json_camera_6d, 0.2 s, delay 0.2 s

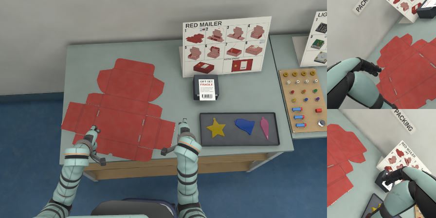R 70 104 1149, 0 36 93, 6 -93 36, 81, tips 13 -10 103, 18 89 104, 3 90 105. L -262 131 1148, 0 36 93, -6 93 -36, 81, tips 13 10 103, 18 -89 104, 3 -90 105. Base. Camera 1395, 1 -36 -93
{"right": {"position": [0.070, 0.104, 1.149], "rotation": [-0.998, -0.054, 0.017, 0.057, -0.931, 0.361], "gripper": 0.081, "thumb": [0.013, -0.010, 0.103], "index": [0.018, 0.089, 0.104], "middle": [0.003, 0.090, 0.105]}, "left": {"position": [-0.262, 0.131, 1.148], "rotation": [0.998, 0.053, -0.016, -0.056, 0.930, -0.362], "gripper": 0.081, "thumb": [0.013, 0.010, 0.103], "index": [0.018, -0.089, 0.104], "middle": [0.003, -0.090, 0.105]}, "base": [0.000, 0.000, 0.000]}

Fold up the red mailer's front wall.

{"right": {"position": [0.071, 0.103, 1.149], "rotation": [-0.998, -0.054, 0.017, 0.057, -0.930, 0.362], "gripper": 0.081, "thumb": [0.013, -0.010, 0.103], "index": [0.018, 0.089, 0.104], "middle": [0.003, 0.090, 0.105]}, "left": {"position": [-0.261, 0.131, 1.148], "rotation": [0.998, 0.053, -0.017, -0.056, 0.930, -0.363], "gripper": 0.081, "thumb": [0.013, 0.010, 0.103], "index": [0.018, -0.089, 0.104], "middle": [0.003, -0.090, 0.105]}, "base": [0.037, 0.094, -0.089]}
